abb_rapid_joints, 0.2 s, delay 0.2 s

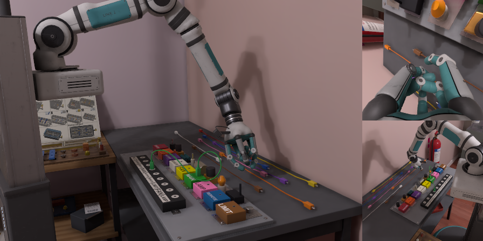R joints 24 66 87 -60 37 -14, 546 -358 70, -11 -52 -85, 72 55 -43, 20, tips 0 11 131, 19 -7 147, -13 -18 87, -12 16 146, 13 8 112. Torso joints 866. Base. Camera -225 -1129 445, 54 82 -19, 83 -56 -4
MoveAbsJ [24.1,65.5,86.7,-60.2,36.6,-13.5], vmax, fine, tool0;
g_MoveTo 19.9;
Set_thumb [0.0,10.7,131.4];
Set_index [19.3,-6.6,146.7];
Set_middle [-13.2,-18.4,86.5];
Set_ring [-12.3,16.4,146.3];
Set_little [13.4,8.2,112.3];
Set_torso [866.4];
Set_base [0.0,0.0,0.0];

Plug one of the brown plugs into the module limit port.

MoveAbsJ [24.2,71.3,81.3,-66.6,41.7,-7.1], vmax, fine, tool0;
g_MoveTo 23.2;
Set_thumb [0.0,17.9,123.2];
Set_index [19.7,-7.2,146.6];
Set_middle [-12.6,-16.7,92.7];
Set_ring [-12.1,16.4,146.3];
Set_little [19.5,6.4,102.5];
Set_base [-0.1,0.0,0.0];
